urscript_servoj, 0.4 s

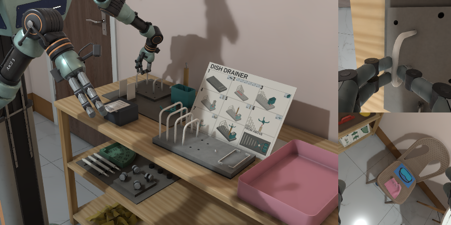R joints 8 14 136 7 -103 62, 505 -286 1212, 65 -9 -75, 41 -79 45, 126, tips 0 -75 146, 12 74 147, -12 74 147. L joints -15 57 30 58 -61 112, 46 787 888, -41 15 -90, 84 -31 -44, 3, tips 0 11 146, 12 -10 147, -12 -10 147. Torso joints 910. Base. Camera 989 -983 1606, -36 82 -43, 91 41 1
servoj([0.1396, 0.2480, 2.3803, 0.1179, -1.8055, 1.0793]) # right
rq_move(0) # right
set_thumb([0.000, -0.075, 0.146]) # right
set_index([0.012, 0.074, 0.147]) # right
set_middle([-0.012, 0.074, 0.147]) # right
servoj([-0.2596, 0.9987, 0.5183, 1.0045, -1.0584, 1.9554]) # left
rq_move(248) # left
set_thumb([0.000, 0.011, 0.146]) # left
set_index([0.012, -0.010, 0.147]) # left
set_middle([-0.012, -0.010, 0.147]) # left
set_torso([0.910])
set_base([0.000, 0.000, 0.0000])

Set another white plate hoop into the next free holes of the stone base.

servoj([0.1400, 0.2493, 2.3787, 0.1195, -1.8045, 1.0805]) # right
servoj([-0.6097, 1.1715, 0.8420, 1.2824, -1.0782, 2.1659]) # left
rq_move(255) # left
set_thumb([0.000, 0.002, 0.142]) # left
set_index([0.012, -0.003, 0.144]) # left
set_middle([-0.012, -0.004, 0.144]) # left
set_base([0.000, 0.000, 0.0002])
